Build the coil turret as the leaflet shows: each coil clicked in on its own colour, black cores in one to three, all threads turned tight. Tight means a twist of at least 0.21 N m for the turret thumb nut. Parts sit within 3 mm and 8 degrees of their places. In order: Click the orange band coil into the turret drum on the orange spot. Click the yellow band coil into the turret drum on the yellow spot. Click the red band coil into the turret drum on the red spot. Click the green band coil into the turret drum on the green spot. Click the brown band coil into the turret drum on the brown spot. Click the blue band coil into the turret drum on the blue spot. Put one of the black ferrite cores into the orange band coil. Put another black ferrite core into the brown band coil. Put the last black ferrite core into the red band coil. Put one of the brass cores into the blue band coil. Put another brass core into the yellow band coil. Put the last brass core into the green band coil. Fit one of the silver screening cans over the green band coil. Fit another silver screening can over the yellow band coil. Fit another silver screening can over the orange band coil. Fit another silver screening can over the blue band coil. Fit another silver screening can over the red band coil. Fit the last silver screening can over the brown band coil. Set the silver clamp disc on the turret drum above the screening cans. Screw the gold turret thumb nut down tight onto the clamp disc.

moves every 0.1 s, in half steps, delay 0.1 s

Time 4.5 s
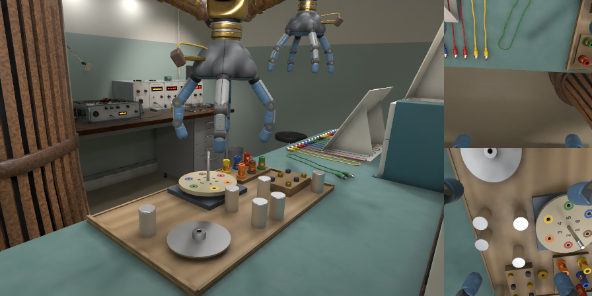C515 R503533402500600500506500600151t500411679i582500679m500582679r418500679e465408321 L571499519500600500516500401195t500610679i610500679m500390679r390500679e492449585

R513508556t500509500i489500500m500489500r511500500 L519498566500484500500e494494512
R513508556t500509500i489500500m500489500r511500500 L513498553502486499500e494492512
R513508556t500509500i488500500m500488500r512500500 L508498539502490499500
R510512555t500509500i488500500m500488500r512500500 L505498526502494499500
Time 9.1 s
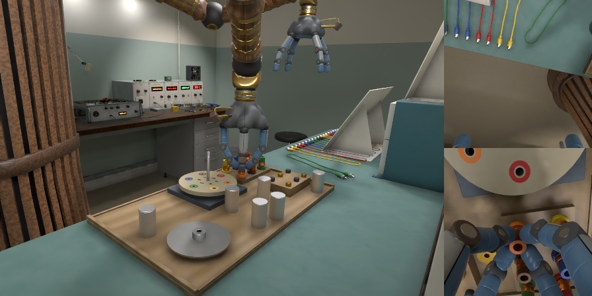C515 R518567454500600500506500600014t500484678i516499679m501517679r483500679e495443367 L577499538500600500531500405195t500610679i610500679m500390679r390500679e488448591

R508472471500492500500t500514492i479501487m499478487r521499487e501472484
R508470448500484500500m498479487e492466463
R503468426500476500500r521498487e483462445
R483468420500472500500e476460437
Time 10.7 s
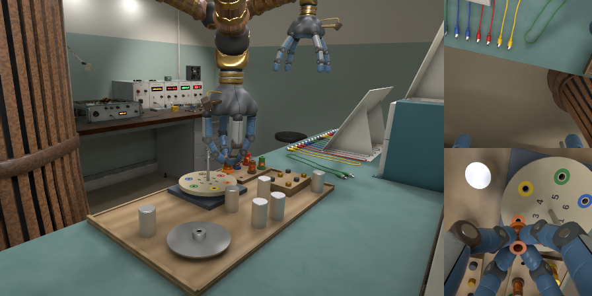C515 R507555429500600500472500596013t500484678i516500678m500517678r484500678e486426345 L577499538500600500531500405195t500610679i610500679m500390679r390500679e488447591

R497522500
R497528500
R497528500e505516509
R497526500
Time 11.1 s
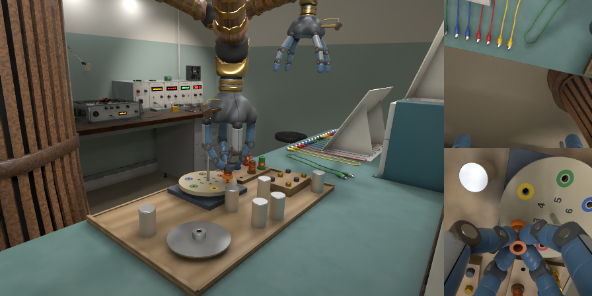C515 R507560429500600500472500596013t500484678i516500678m500517678r484500678e486430346 L577499538500600500531500405195t500610679i610500679m500390679r390500679e488447591

R499524498
R499520498i479503487m497479487r521497487
R496526498i479501487m499479487r521500487
R496526498
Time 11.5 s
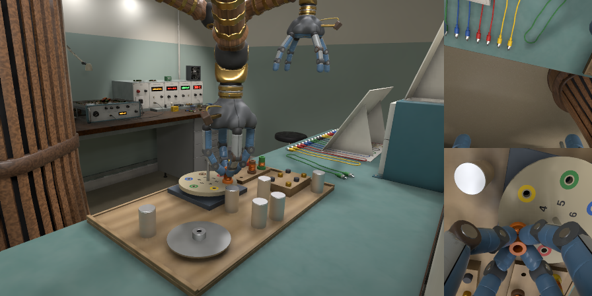C515 R507563429500600500472500596012t500484678i516499678m500516678r484500678e487432347 L576499538500600500531500405195t500610679i610500679m500390679r390500679e488447591

R499522498
R499510498
R496500498
R496500498
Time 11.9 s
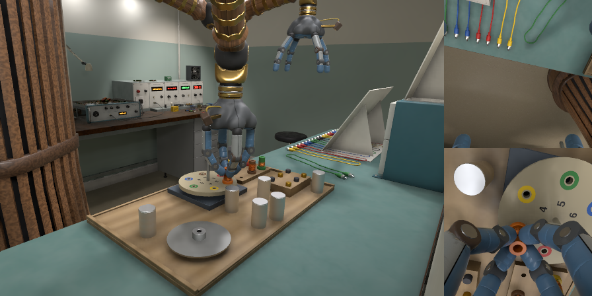C515 R507563429500600500472500596012t500484678i516499678m501516678r484500678e487432347 L577499538500600500531500405195t500610679i610500679m500390679r390500679e488448591

hold
hold
hold
R497500500t500511494i484501491m499484491r516500491
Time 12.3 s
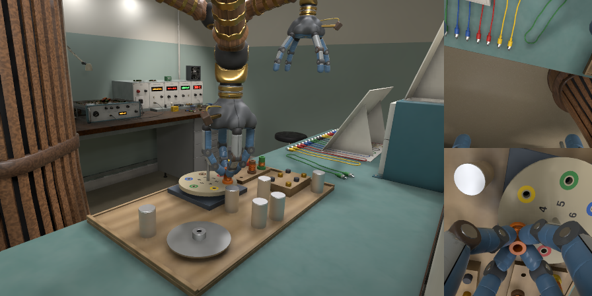C515 R507563429500600500472500596013t500484678i516499678m501516678r484500678e487432347 L577499538500600500531500405195t500610679i610500679m500390679r390500679e488448591

R499498498t500504498i494500497m500494497r506500497
R499494498t500499500i501500500m500501500r499500500
R497488500t500499500i501500500m500501500
R497472500t500498499i501500499m500501499r499500499
R500454500t500498499i502500499m500502499r498500499
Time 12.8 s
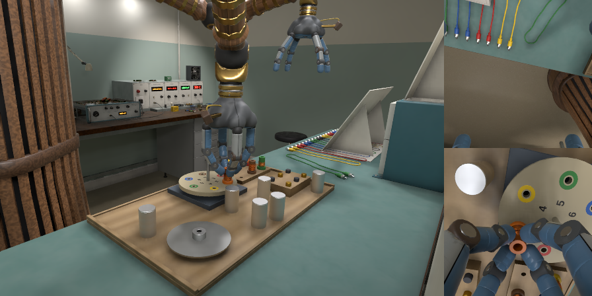C515 R507562429500600500472500596017t500482679i518499679m501518679r482500679e486431346 L577499538500600500531500405195t500610679i610500679m500390679r390500679e488448591

R505432504t500494500i506500500m500506500r494500500e505448496
R513416507t500489501i512501501m500512501r488500501e508438504
R525404516t500490501m499511501e509438508
R537404525e511442514 Le505500494
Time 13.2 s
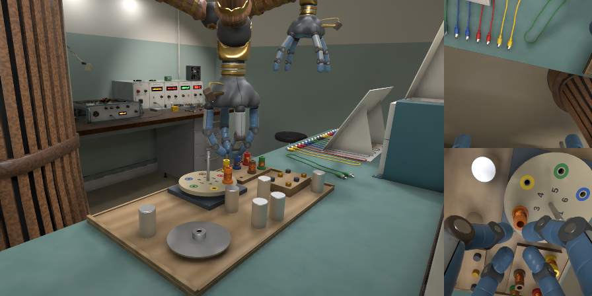C515 R508548430501600500472500596027t500476679i523499678m501523678r477500678e487421345 L577499538500600500531500405195t500610679i610500679m500390679r390500679e488447591

R544410537e518454529
R547420550i502500500r498500500e524460540
R536442563e528480549
R523466571e531498557
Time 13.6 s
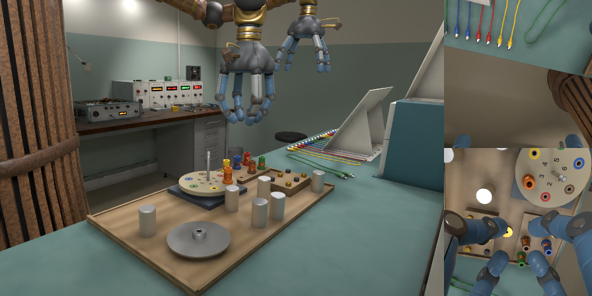C515 R518528438500600500472500596041t500470679i530500679m500530679r470500679e490409350 L577499538500600500531500405195t500610679i610500679m500390679r390500679e488447591

R498496572e532512561
R473524569
R456554560
R449574548
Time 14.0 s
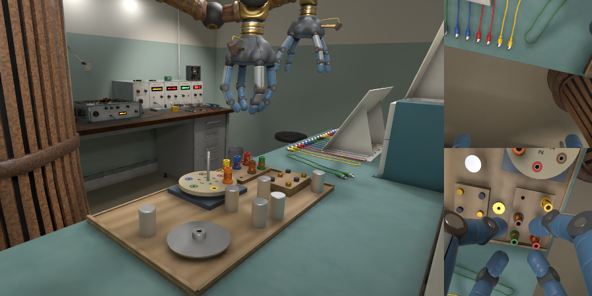C515 R520525452500600499472500596041t500470679i531500679m500530679r469500679e497410363 L577499538500600500531500405195t500610679i610500679m500390679r390500679e488447591

R450588534e514566540
R458594520e509564534
R470590513e504564528 L498498497
R481580508e500562523
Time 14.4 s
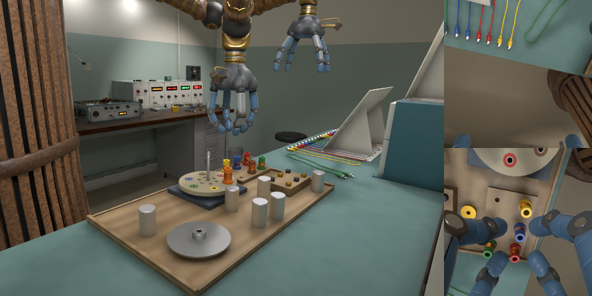C515 R509545462500600499472501596041t500470679i531500679m500530679r469500679e500424372 L577499538500600500531500405195t500610679i610500679m500390679r390500679e488447591

R491558502e497546512
R496536498e498528507
R496516498
hold
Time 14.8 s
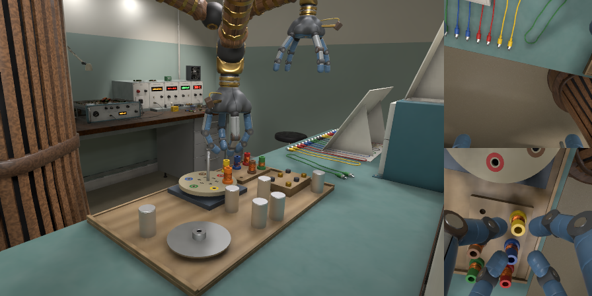C515 R506559464500600500472500596041t500470679i531500679m500530679r469500679e500434376 L577499538500600500531500405195t500610679i610500679m500390679r390500679e488447591

hold
hold
R498516497t500503500i498500500m500498500r502500500
R499534496t500505500i496500500m500496500r504500500
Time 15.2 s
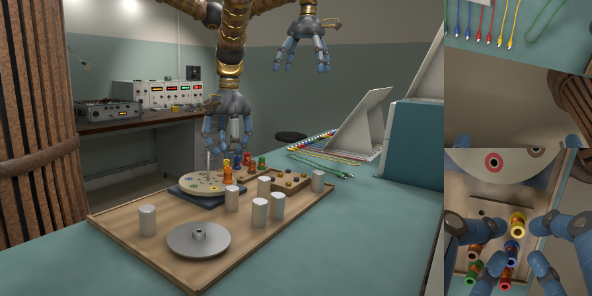C515 R506560464500600500472500596041t500470679i531500679m500530679r469500679e500434376 L577499538500600500531500405195t500610679i610500679m500390679r390500679e488447591

R498538497t500505500m500496500
R499528498t500505500i496500500m500495500r504500500
R497514500t500505500i495500500m500495500r504500500
R496504498t500505500m500495500r504500500
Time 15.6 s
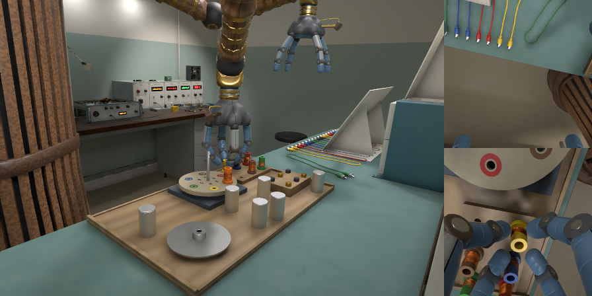C515 R507567464500600500472500596032t500475679i527500679m500527679r473500679e499440377 L577499538500600500531500405195t500610679i610500679m500390679r390500679e488447591

Rt500506500i495500500m500495500r505500500
Rt500506500i495500500m500495500r505500500
Rt500506500i495500500m500495500r505500500
Rt500506500i495500500m500495500r505500500
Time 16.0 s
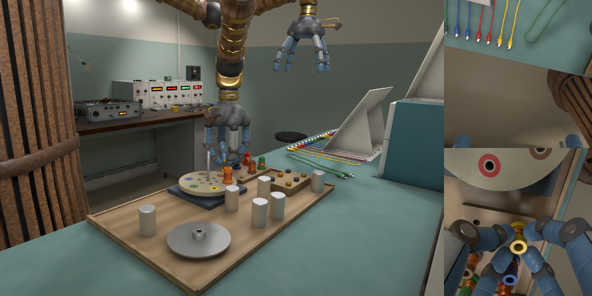C515 R506568464500600500472500596018t500483679i521500679m500520679r478500679e499440377 L577499538500600500531500405195t500610679i610500679m500390679r390500679e488447591

R499496498t500501500i495500500m500499500r505500500
R499488498t500500499i495500500m500500499r505500500
R498480497i497500500r501500500e503484498
R502468486500504500500t500509496i492500495m500489495r508500495e501476489
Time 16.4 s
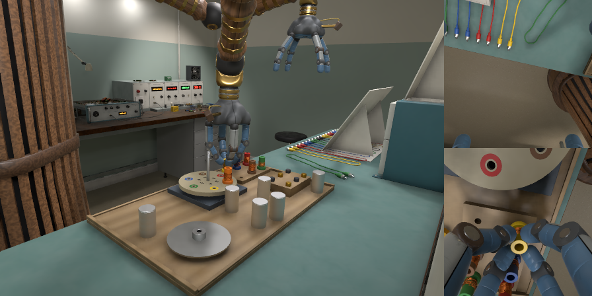C515 R507566463500600500472500596017t500483680i518500680m500520680r482500680e499439376 L577499538500600500531500405195t500610679i610500679m500390679r390500679e488447591

R508456474500508500500t500515493i484500490m500481491r516500490e498470474
R513448449500514500500t500518490i478500485m500475486r523500485e489460447
R515446428500522500500t500516491r522500487e480460429
R511446413500528500500i479499487e472458418
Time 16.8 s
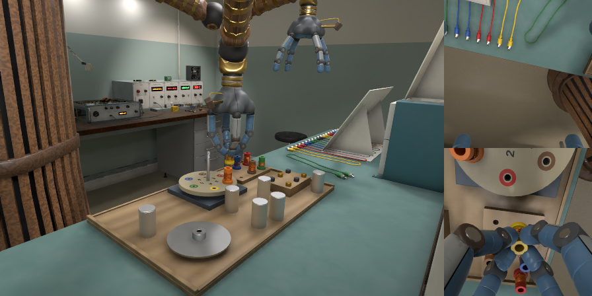C515 R509557455501600500480500598012t500486679i516500678m500518679r484500678e498432370 L577499539500600500531500405195t500610679i610500679m500390679r390500679e488447591

R499450407500530500500r521500487e465460416
R485458405500530500500e457464412
R472468405500532500500e451472414
R461484411498532501500e451482424
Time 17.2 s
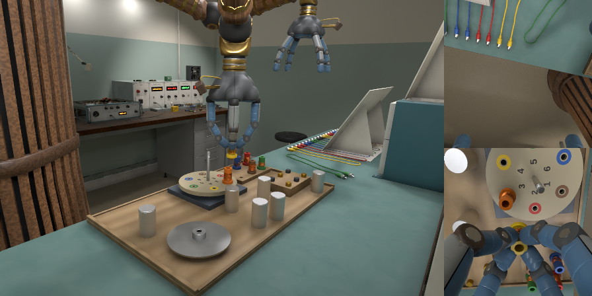C515 R508547435501600500503500600012t500486679i516500678m500518679r484500678e490423350 L577499538500600500531500405195t500610679i610500679m500390679r390500679e488447591

R455504423498528501500e454502437
R459528444500520503500e465520459
R467544465501512502500
R482540484500506500500
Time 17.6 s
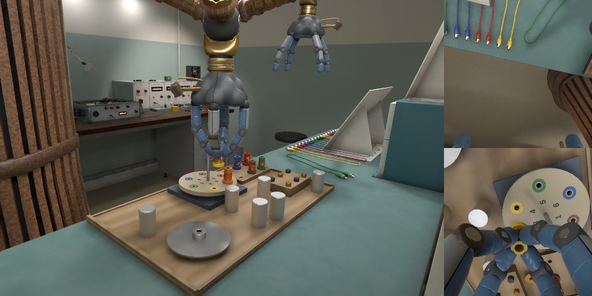C515 R500549420500600500522500598012t500486679i516500678m500518679r484500678e480422335 L577499538500600500531500405195t500610679i610500679m500390679r390500679e488447591

R492530496
R497514500
R497502500
hold
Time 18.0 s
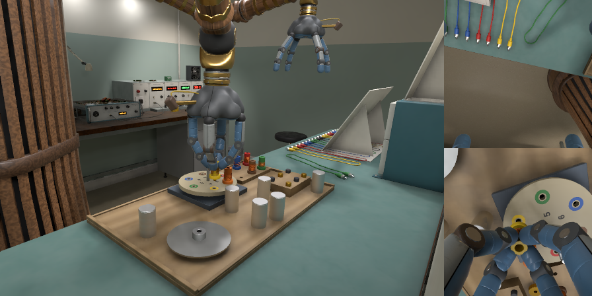C515 R498555419500600500523500597012t500486679i516500678m500518679r484500678e478427334 L577499538500600500531500405195t500610679i610500679m500390679r390500679e488447591

hold
R497510500
R497522500
R497526500
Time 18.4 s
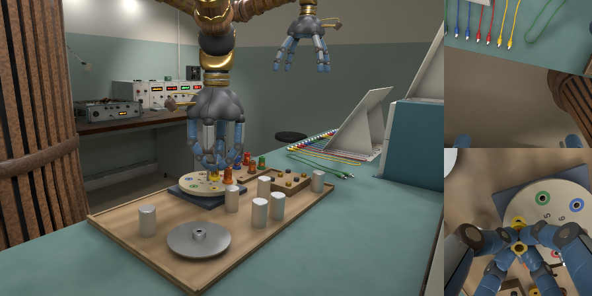C515 R498556419500600500523500597012t500486679i516500678m500518679r484500678e478428334 L577499538500600500531500405195t500610679i610500679m500390679r390500679e488447591

R499526498
R497526500
R497524500e505516509
R497520500e506512511
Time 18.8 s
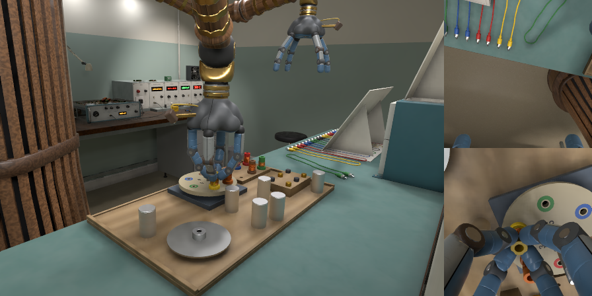C515 R498562419500600500523500597012t500486679i516500678m500518679r484500678e478433335 L577499538500600500531500405195t500610679i610500679m500390679r390500679e488447591

R497526500
R499526498
hold
R499512498
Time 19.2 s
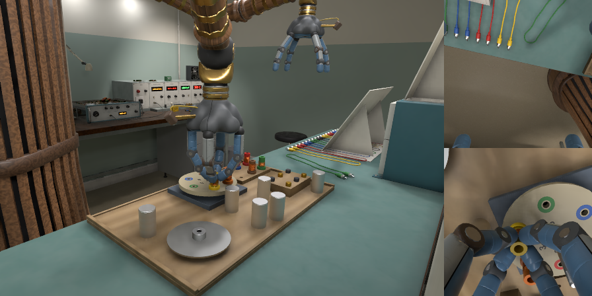C515 R498563419500600500523500597012t500486679i516499678m500517678r484500677e478433336 L576499538500600500531500405195t500610679i610500679m500390679r390500679e488447591

R497500500
R497500500
hold
hold
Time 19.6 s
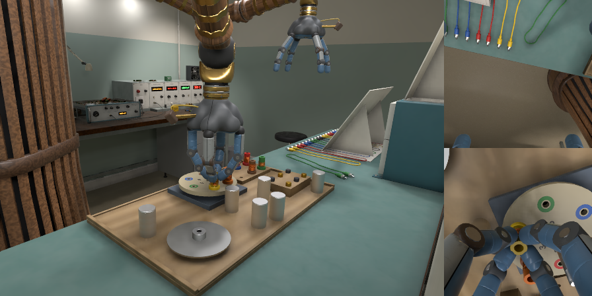C515 R498562419500600500523500597012t500486679i516499678m500517678r484500678e478433335 L577499538500600500531500405195t500610679i610500679m500390679r390500679e488447591

hold
Rt500513493i484500491m500483491r516500491
R497498500t500504498i495500497m500494497r506500497
R497494500t500499500i501500500m500501500r499500500
R500488500t500499500i501500500
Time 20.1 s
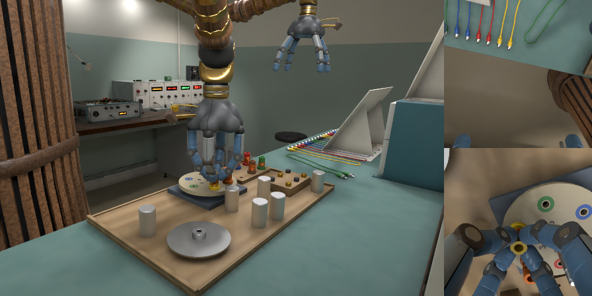C515 R498562419500600500523500597013t500485680i516499678m500518679r483500678e478433335 L577499538500600500531500405195t500610679i610500679m500390679r390500679e488447591

R500474500t500498499i501500499m500501499r499500499
R501456504t500498499i501500499m500502499r498500499
R510438513t500493499i505500499m500506500r494500500e515454509
R524428524500498500500t500488500i512500501m500511501r488500501
